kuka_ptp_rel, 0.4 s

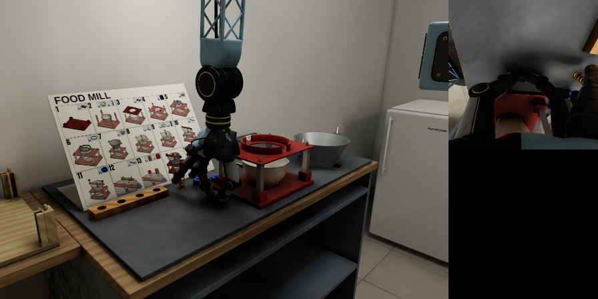R joints -8 56 -2 121 20 1 -2, 581 52 38, 5 -1 -100, 98 -20 5, 13, tips 0 -21 175, 30 119 162, 0 16 177, -30 117 164. Torso joints 687. Base. Camera 175 722 393, 47 -83 -29, -87 -50 0

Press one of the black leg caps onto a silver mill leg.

PTP_REL {A1 -0.50, A2 -2.29, A3 -0.60, A4 1.11, A5 -0.02, A6 1.26, A7 0.14}
GRIP(0.6)
SET_index({index_x 0.0, index_y -10.5, index_z 6.6})
SET_ring({ring_x 0.0, ring_y -7.4, ring_z 4.9})
